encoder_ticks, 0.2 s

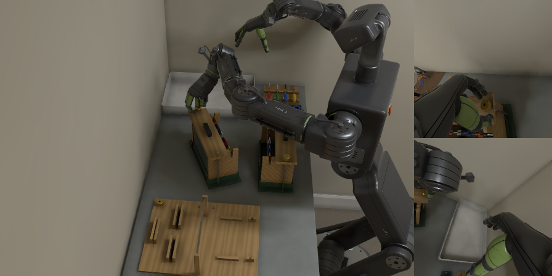R joints 87 58 -58 117 -109 96 -129, 470 -249 329, 0 0 -100, 100 1 0, 96, tips 15 -12 123, 21 106 124, 4 106 125, -13 107 122, -28 104 102. L joints 88 -10 -90 47 54 -107 115, 590 -7 179, 1 2 -100, -46 -89 -2, 40, tips 15 -19 125, 24 -75 125, 6 -74 126, -10 -41 65, -22 -39 59. Torso joints 448. Base. Camera -61 1376 1390, 30 -68 -67, -92 -40 -1
3040,2709,1393,3377,810,3143,585,96,15,-12,123,21,106,124,4,106,125,-13,107,122,-28,104,102,3053,1931,1027,2587,2664,829,3358,40,15,-19,125,24,-75,125,6,-74,126,-10,-41,65,-22,-39,59,448,0,0,2048

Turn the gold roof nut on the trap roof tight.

3041,2707,1392,3378,809,3144,586,96,15,-12,123,21,106,124,4,106,125,-13,107,122,-28,104,102,3049,1893,1039,2489,2667,809,3383,41,15,-19,125,24,-75,125,6,-75,125,-10,-40,65,-22,-39,59,448,0,0,2048
